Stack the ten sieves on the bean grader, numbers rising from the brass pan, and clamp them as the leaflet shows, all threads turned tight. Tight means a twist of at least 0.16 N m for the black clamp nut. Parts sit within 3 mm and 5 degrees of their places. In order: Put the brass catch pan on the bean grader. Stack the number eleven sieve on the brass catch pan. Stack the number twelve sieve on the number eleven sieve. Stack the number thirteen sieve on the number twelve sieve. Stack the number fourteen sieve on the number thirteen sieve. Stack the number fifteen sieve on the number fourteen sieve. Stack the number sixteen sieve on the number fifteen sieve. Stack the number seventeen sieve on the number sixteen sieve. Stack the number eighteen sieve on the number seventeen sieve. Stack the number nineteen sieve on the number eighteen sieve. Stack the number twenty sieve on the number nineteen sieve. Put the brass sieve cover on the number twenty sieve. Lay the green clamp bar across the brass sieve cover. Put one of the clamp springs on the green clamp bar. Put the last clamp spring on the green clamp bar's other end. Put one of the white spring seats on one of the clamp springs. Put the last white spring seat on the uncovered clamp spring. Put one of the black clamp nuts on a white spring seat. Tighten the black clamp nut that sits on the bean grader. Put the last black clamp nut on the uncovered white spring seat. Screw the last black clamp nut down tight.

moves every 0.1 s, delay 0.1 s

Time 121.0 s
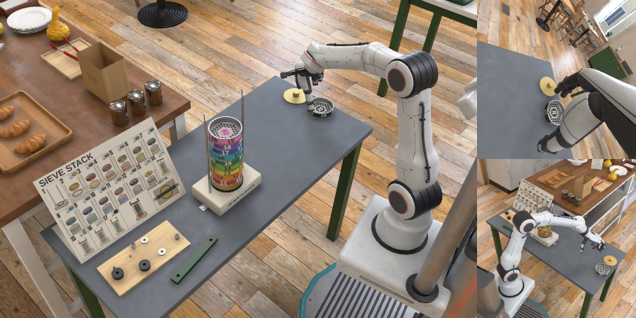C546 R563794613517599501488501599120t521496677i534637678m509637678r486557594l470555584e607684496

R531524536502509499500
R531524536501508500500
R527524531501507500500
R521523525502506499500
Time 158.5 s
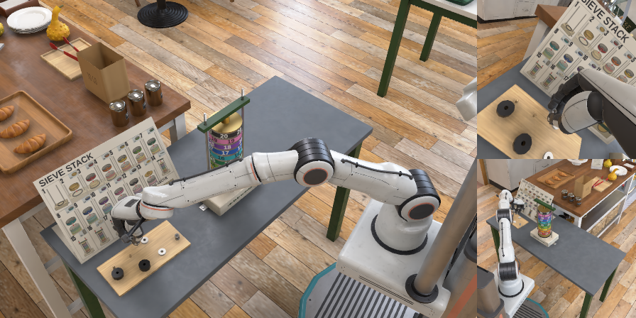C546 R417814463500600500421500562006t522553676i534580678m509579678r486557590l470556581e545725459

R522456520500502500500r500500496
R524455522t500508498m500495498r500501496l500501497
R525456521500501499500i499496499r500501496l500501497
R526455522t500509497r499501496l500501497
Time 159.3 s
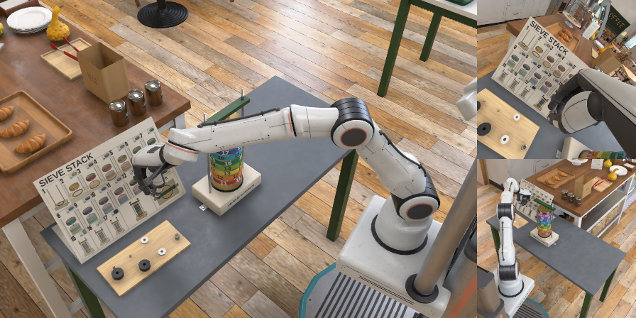C546 R435777481499600500423499564005t522553676i534579678m509579678r486558581l469559573e567698466

R525455521500501499500
R526455521
R527456522
R526456522
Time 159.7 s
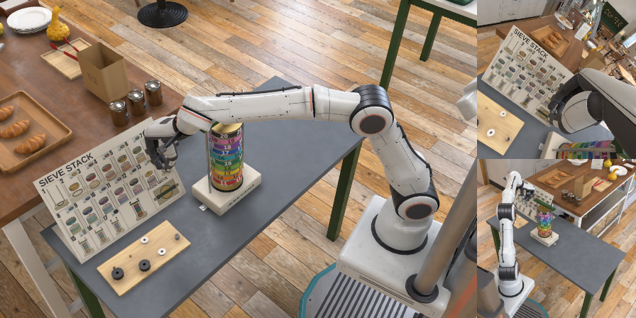C546 R445758490499600500424499565005t522553676i534579678m509579678r486560580l469559573e577691469

R525456521
R525455520
R525455520500501499500
R525455520
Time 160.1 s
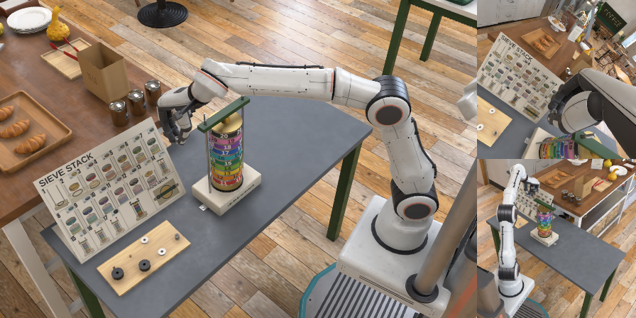C546 R456739499499600500424499565005t522553676i534579678m509579678r486560580l469559573e587686471

R526456520
R529463520
R531473519500501499500
R531483517500502499500
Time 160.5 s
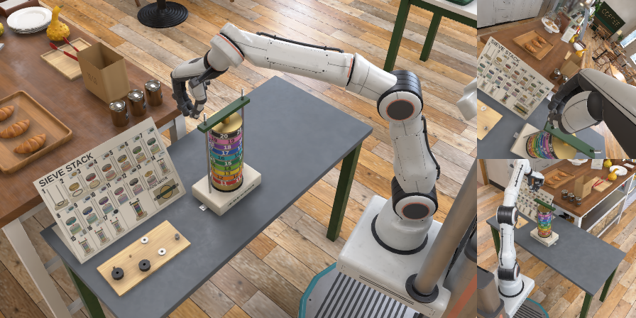C546 R467722508499600500425500566005t522553676i534579678m509579678r486560580l469559573e594683472

R526492513
R516500508
R507505503500501500500
R502505500
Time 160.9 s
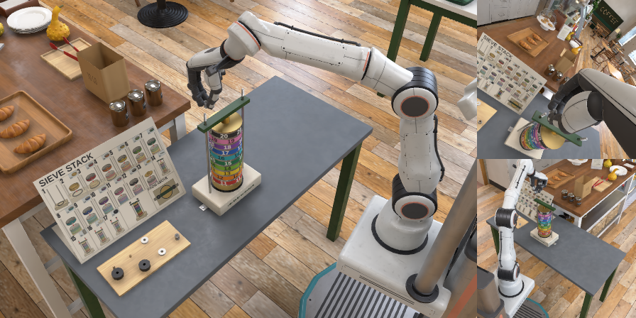C546 R475720512500600500426500567005t522553676i534579678m509579678r486560580l469559573e602681472

hold
R501499500501500499500
hold
R502499500
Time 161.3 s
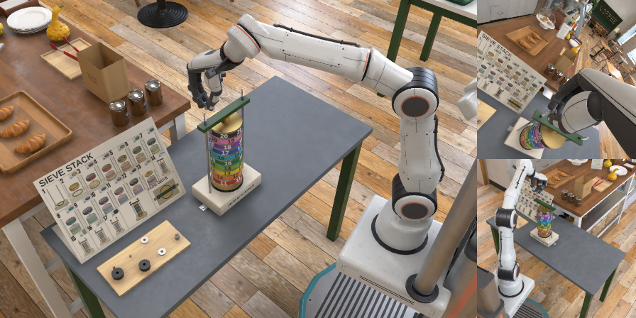C546 R475721512500600500427500568005t522553676i534579678m509579678r486560580l469559573e602681472

hold
hold
R500500499501500502500
R498501498502500503500
R498501498502500503500
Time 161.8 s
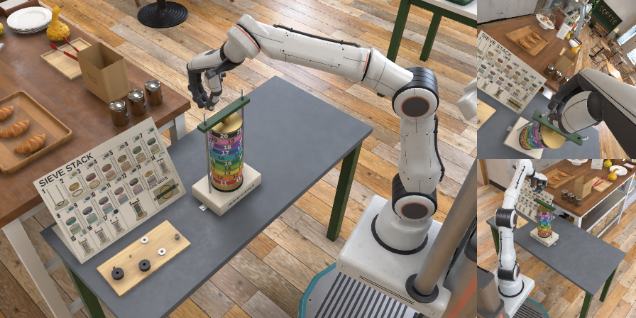C546 R475721512499600501427499568005t522553676i534579678m509579678r486560580l469559573e603681472

R498501499502500502500
R500502500
R501504500
R501505500t500508498m499494497r499501499
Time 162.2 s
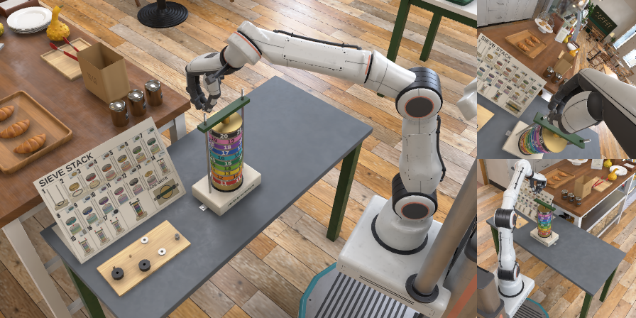C546 R474722511497600504427495568005t522553676i534579678m509579678r486560580l469559573e604680471

R501505500
R502504500
R502503501
R501504501
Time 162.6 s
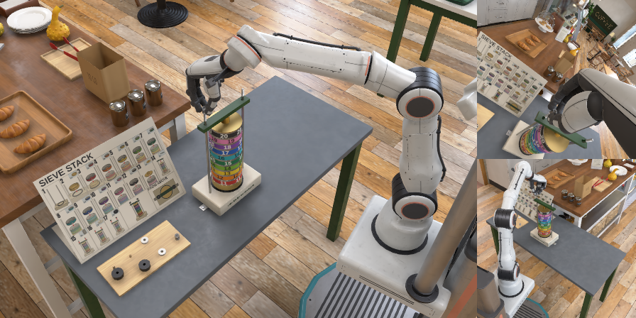C546 R474725511497600503427495568005t522553676i534579678m509578678r485561579l469559572e605680471

R501504500
hold
hold
hold
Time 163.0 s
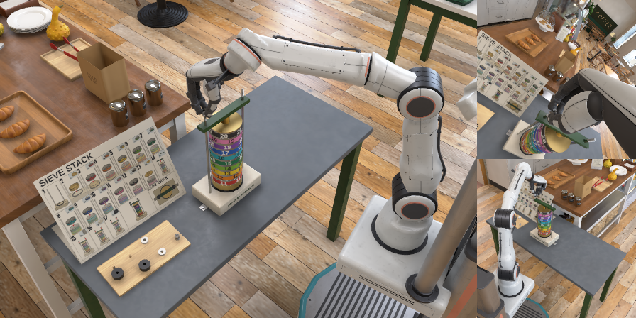C546 R474727511497600503427495568005t522553676i534579678m509578678r485561579l469559572e605680471

R502504501
R502510501
R501513501
R501514500
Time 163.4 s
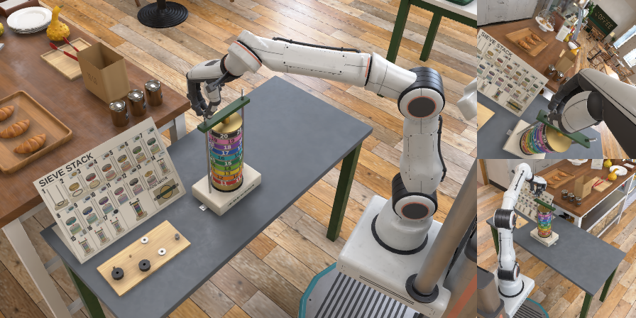C546 R474729511497600503427495568005t522553676i534579678m509578678r485561579l469559572e605680471

R502513500
R502510500
R501510500t499508498m500496499
R501509500t499506498m500497499
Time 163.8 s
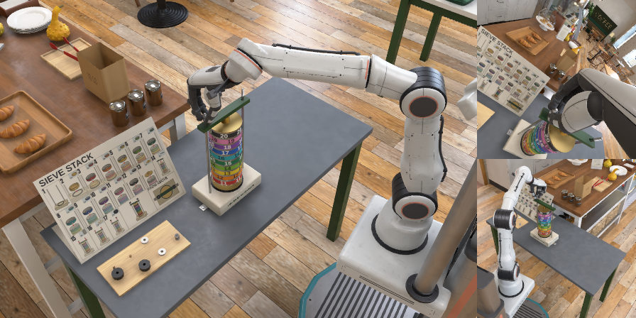C546 R474733512496600504427495568004t522553676i534579678m509578677r485561579l469559572e606680471

Rt500502499i500499499m500499499
R502498500500499501500t501500500i500501500m500501500
Rt501499500i500502500m500502500
R501497501500501500500t500498500i500502500m500502500
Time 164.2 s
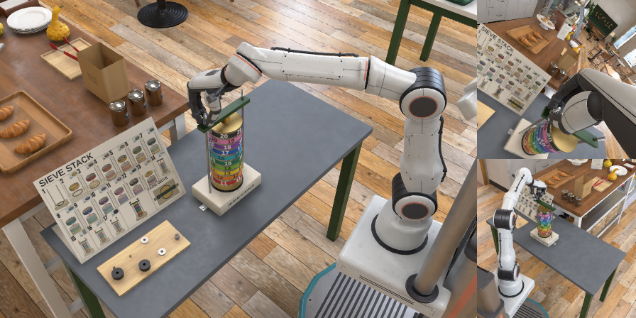C546 R474736511496600503426495567006t522552677i534580678m509578677r485561579l469559572e606680471

R501492500t500498500i500502500m500503500
R500486499
R496485497t500494500i500506500m500507500r500498503l500499502
R491490494i500506500m500507500r500497509l501497507
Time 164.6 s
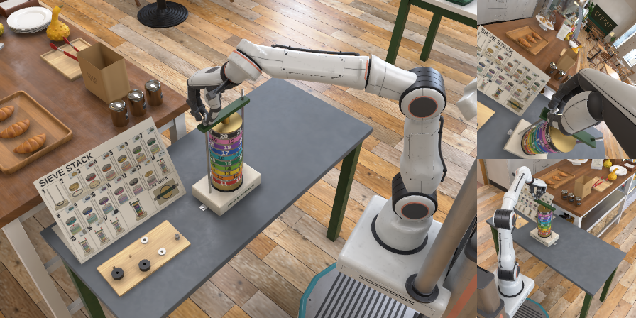C546 R474734511496600503427495568011t522550677i534582678m509581677r485561579l469559572e606680471

R485500490r500499507l501498505
R481509488r500499504l501498508
R475519484r500500503l501499506
R472525481l501498504
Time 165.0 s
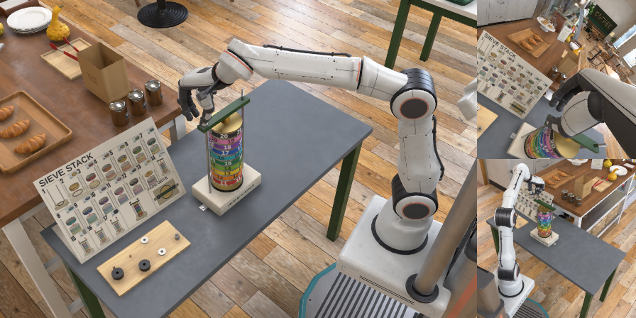C546 R467732507497600503427495568023t522544677i534588678m509588677r485558587l469557579e600681471

R472531480r500500503l501500502
R475534480499501500500r500500503l501500501
R478539479r500500503
R482543478499501500500r500500503
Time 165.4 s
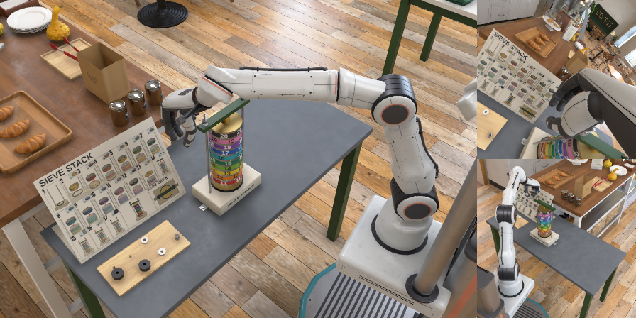C546 R455745499498600503427496569023t522544677i534589678m509588677r486558591l470556584e588685470

R490548478499502500500
R498550479499503500500
R503551478499503501500
R504549480499502501500
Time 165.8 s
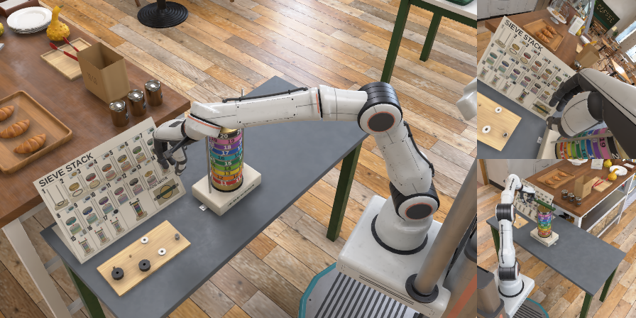C546 R450766489499600502429498571023t522544677i534589678m509588677r486557593l470556584e581689468

R501550480499502500500
R498551479499502499500
R497551478499502499500
R498550480
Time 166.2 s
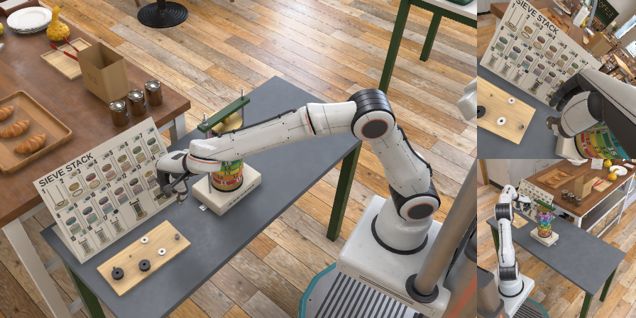C546 R450788479500600501432499573023t522544677i534589678m509588677r486558593l470556584e576692465

R498545483
R499540486
R500530492
R501520497
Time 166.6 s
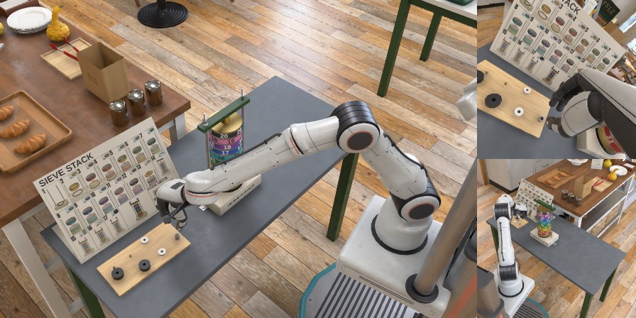C546 R449809471500600500432500574023t522544677i534589678m509588677r486558593l470556584e568698461

R501509500
R501502500500501500500
hold
hold
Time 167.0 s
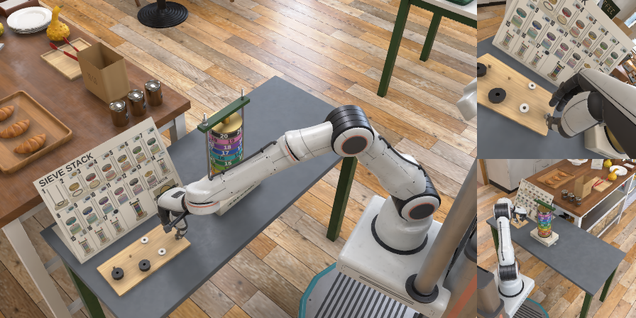C546 R449815471500600500433500574023t522544677i534589678m509588677r486558593l470556584e565700461

R502507500
R502515500
R502519500
R501516500t500503500i500497500m500498501
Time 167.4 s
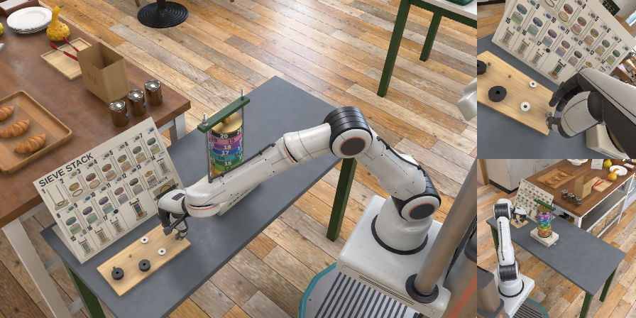C546 R449818470501600500433500574023t522544677i534589678m509588677r486558593l470556584e564701461

R501509500t500505500i500495500m500496501
R501504500i500495500m500496500
Rt499505500i500495500m500494500
Rt499504500i500495500m500494500
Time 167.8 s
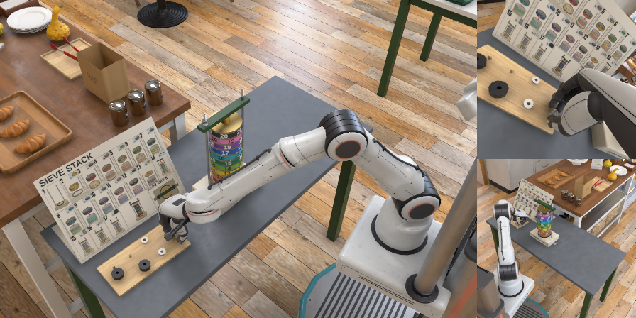C546 R449823470500600500433500574015t522548677i534584678m509585678r486558593l470556584e562703460

Rt500504500i500495500
Rt500505500i500495500m500494500
Rt500500499i500494500m500499500
Rt500503499i499498499m500498499
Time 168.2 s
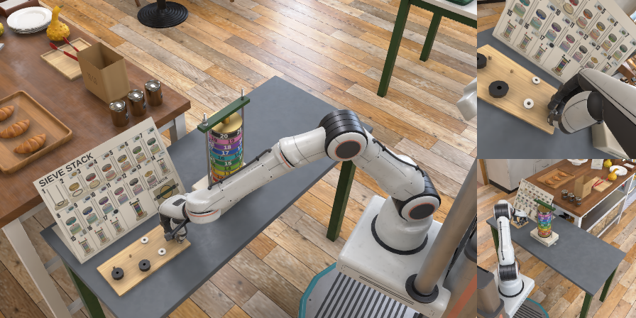C546 R449824470500600500433500574007t521551677i534579678m509580679r486558593l470556584e562703460

R502497501t501507497i499498498m500497497r500500498l500500498
R502490501t501511497i499499498m500496497r500500496l501500496
R504480501t501508498m500497498r500500496
R509470503i499497499r500500496l501501496
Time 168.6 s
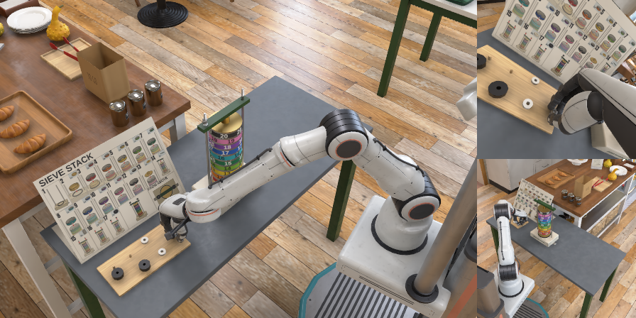C546 R449822471500600500433500574005t521552676i534579678m509579678r486557591l470556582e563702460

R516461506i499496499r500501496l501501496
R524456509500499500500t501507498m500496499r500501496
R530456511t501508498r500501496l500501497
R533455512t501509497i499495498m500495498r500501496l500501497
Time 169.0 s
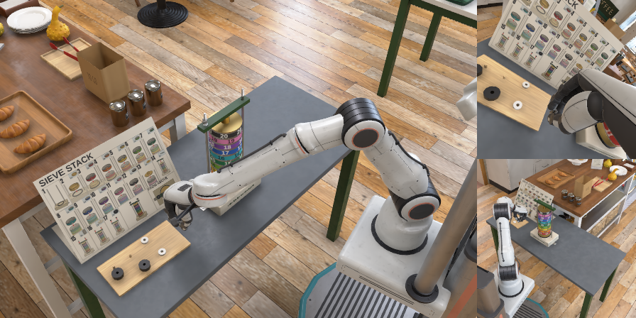C546 R455807473499600500433499574005t521553676i534579678m509579678r486558586l470557578e573694462

R534454512500499499500r500501496l500501497
R534454512r500501496l500501497
R532456512r499501497
R530457513499499499500
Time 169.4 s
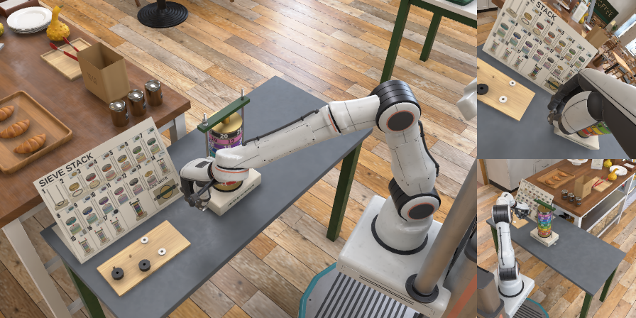C546 R469787478499600500432499573005t521553676i534578678m509579678r486559582l470558574e592684465

R529457514i499496499r499502499l500501499
R528456517
R528457519500499498500
R528459522
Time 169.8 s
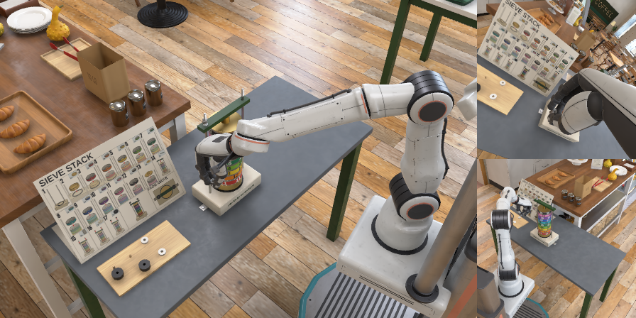C546 R481769484498600500431499572005t521553676i534579678m509579678r485560580l469559572e609679467

R527461525500499499500
R524462528500498499500
R522463530
R519463532500499499500
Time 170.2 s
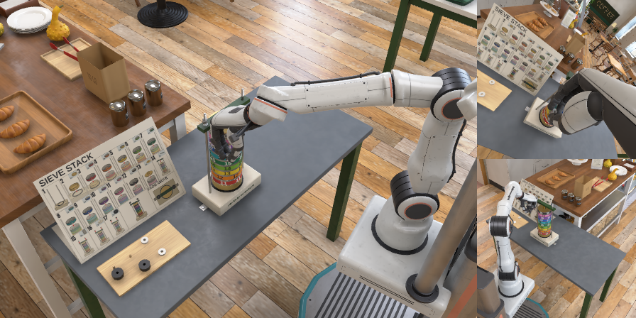C546 R492752495499600500429500571005t521553676i534579678m509579678r485561580l469559572e623678468

R517462534
R514463537
R512462540501499500500
R510464541
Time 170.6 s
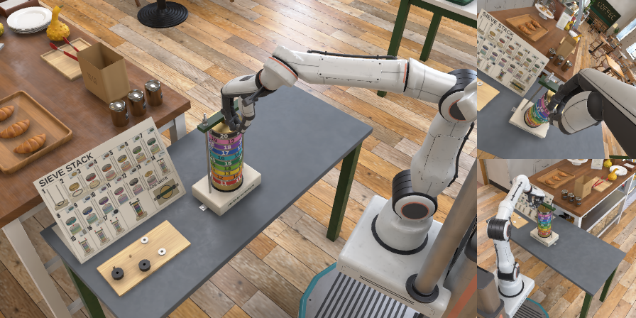C546 R498736509500600499429500570005t521553676i534579678m509579678r485561580l469559572e627678467

R510467543
R509474543
R508481542501499499500
R507489536
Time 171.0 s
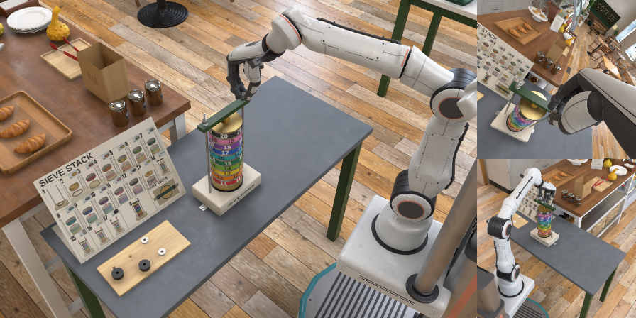C546 R502722528500600499428500569005t522553676i534579678m509579678r485561580l469559572e623678468

R505495530501499500500
R501502519
R498505509
R498505503
